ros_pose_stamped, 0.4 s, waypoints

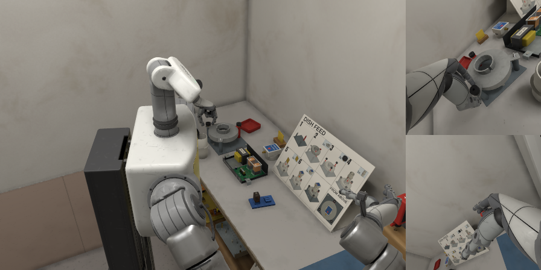R 577 -105 436, -7 97 -24, 99 4 -12, 104, tips 9 -10 133, 25 112 135, 7 113 135, -11 113 131. L 180 828 93, -1 -1 -100, -99 -17 1, 20, tips 14 -25 134, 16 -76 135, 7 -46 73, -11 -46 66. Base. Camera 145 -897 1165, 0 83 -55, 100 -3 -4
right_pose: {position: {x: 0.5773, y: -0.1055, z: 0.4364}, orientation: {x: -0.570, y: -0.542, z: -0.394, w: 0.476}}
right_gripper: {position: 0.1037}
right_thumb: {thumb_x: 0.0088, thumb_y: -0.0100, thumb_z: 0.1331}
right_index: {index_x: 0.0249, index_y: 0.1122, index_z: 0.1349}
right_middle: {middle_x: 0.0065, middle_y: 0.1127, middle_z: 0.1353}
right_ring: {ring_x: -0.0114, ring_y: 0.1131, ring_z: 0.1313}
left_pose: {position: {x: 0.1797, y: 0.8277, z: 0.0925}, orientation: {x: 0.764, y: -0.645, z: -0.001, w: 0.006}}
left_gripper: {position: 0.0196}
left_thumb: {thumb_x: 0.0144, thumb_y: -0.0252, thumb_z: 0.1340}
left_index: {index_x: 0.0163, index_y: -0.0761, index_z: 0.1351}
left_middle: {middle_x: 0.0072, middle_y: -0.0459, middle_z: 0.0730}
left_ring: {ring_x: -0.0110, ring_y: -0.0456, ring_z: 0.0656}
base: {forward: 0.0000, left: 0.0000, turn_left: 0.000}

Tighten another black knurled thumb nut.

right_pose: {position: {x: 0.5783, y: -0.1053, z: 0.4358}, orientation: {x: -0.570, y: -0.542, z: -0.394, w: 0.476}}
left_pose: {position: {x: 0.1817, y: 0.8280, z: 0.0919}, orientation: {x: 0.966, y: -0.257, z: -0.001, w: 0.000}}
left_gripper: {position: 0.0193}
left_thumb: {thumb_x: 0.0141, thumb_y: -0.0247, thumb_z: 0.1340}
left_index: {index_x: 0.0163, index_y: -0.0751, index_z: 0.1351}
left_middle: {middle_x: 0.0062, middle_y: -0.0469, middle_z: 0.0799}
left_ring: {ring_x: -0.0110, ring_y: -0.0436, ring_z: 0.0706}
